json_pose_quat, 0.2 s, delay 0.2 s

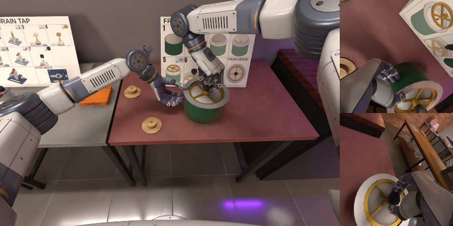R 567 -139 149, 0 -1 -100, -61 -79 1, 28, tips 14 25 124, 24 67 125, 6 68 125, -11 42 56, -22 42 51. L 581 -50 94, -11 -97 -24, -13 -22 97, 34, tips 14 -20 125, 21 -69 125, 4 -69 125, -12 -70 122, -28 -72 109. Base. Head 0 51. Camera 123 1 533, 62 0 -78, 0 -100 0
{"right": {"position": [0.567, -0.139, 0.149], "rotation": [0.003, 0.947, -0.322, 0.001], "gripper": 0.028, "thumb": [0.014, 0.025, 0.124], "index": [0.024, 0.067, 0.125], "middle": [0.006, 0.068, 0.125], "ring": [-0.011, 0.042, 0.056], "little": [-0.022, 0.042, 0.051]}, "left": {"position": [0.581, -0.050, 0.094], "rotation": [0.617, 0.782, -0.084, -0.004], "gripper": 0.034, "thumb": [0.014, -0.020, 0.125], "index": [0.021, -0.069, 0.125], "middle": [0.004, -0.069, 0.125], "ring": [-0.012, -0.070, 0.122], "little": [-0.028, -0.072, 0.109]}, "base": [0.000, 0.000, 0.000], "head": [0.001, 0.899]}

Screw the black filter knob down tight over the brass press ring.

{"right": {"position": [0.568, -0.140, 0.148], "rotation": [0.002, 0.956, -0.293, 0.001], "gripper": 0.015, "ring": [-0.011, 0.043, 0.056], "little": [-0.021, 0.041, 0.052]}, "left": {"position": [0.581, -0.049, 0.082], "rotation": [0.609, 0.789, -0.082, -0.008], "gripper": 0.019, "thumb": [0.015, -0.049, 0.117], "middle": [0.004, -0.069, 0.126], "little": [-0.028, -0.071, 0.109]}}
